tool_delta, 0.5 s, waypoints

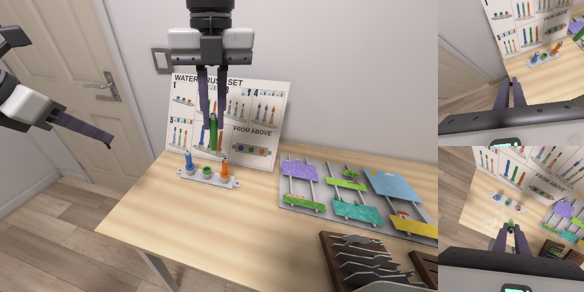R -12 175 308, 0 100 0, 100 0 3, 18. L -281 224 324, 29 82 49, 86 0 -51, 10. Base. Head -12 38. Camera 1269, 0 62 79, 100 0 0

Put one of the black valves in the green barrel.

R554475608500501500495 L500500500500500500490
